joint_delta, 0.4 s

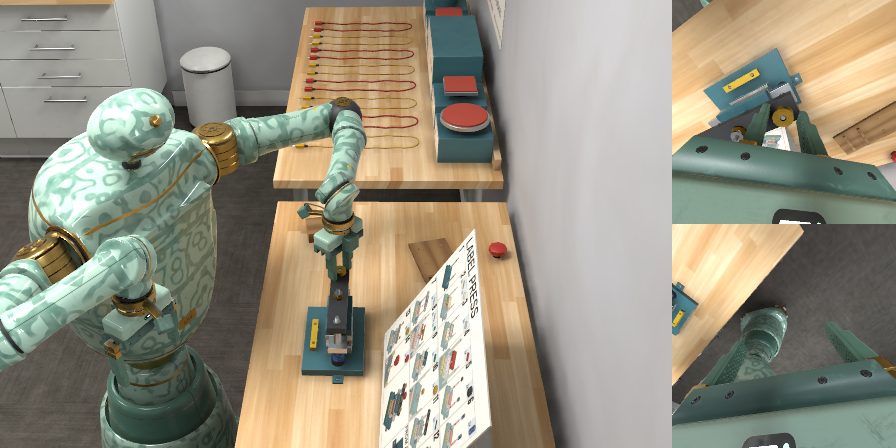R joints 125 64 -85 124 -115 137 -167, 359 -278 1143, 0 0 -100, 0 -100 0, 110. L joints 99 63 -93 128 122 -106 90, 390 257 957, 0 0 -100, 16 99 0, 38. Torso joints 300. Base. Camera 1171 -887 2147, -45 65 -61, 84 55 -3

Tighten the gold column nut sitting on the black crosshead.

L524498473500498515714500 B500500500
